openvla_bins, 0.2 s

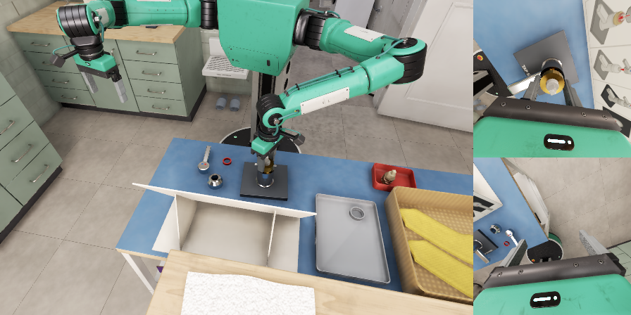R -393 -198 826, 1 69 73, -90 -31 31, 110. L 96 18 876, 2 69 72, -64 56 -52, 47. Camera 759, -1 -69 -72

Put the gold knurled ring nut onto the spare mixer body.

128 128 128 128 128 128 255 128 128 128 130 185 186 76
